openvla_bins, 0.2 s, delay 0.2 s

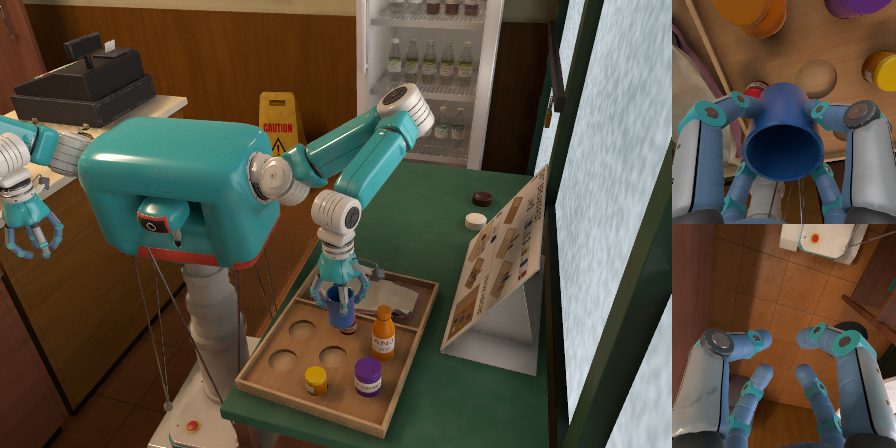R -613 51 1078, 2 83 55, 69 39 -61, 32, tips 0 -22 123, 23 0 123, 0 23 123, -23 0 123. L 9 155 1048, 4 83 56, 17 55 -82, 48, tips 0 30 123, 31 0 122, 0 -31 123, -32 0 123. Base. Camera 841, -3 -83 -55

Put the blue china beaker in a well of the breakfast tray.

128 128 128 128 128 128 65 128 128 128 128 128 128 128 128 128 128 128 128 126 146 133 128 128 128 66 128 128 128 128 128 128 128 128 128 128 128 128 128 128 128
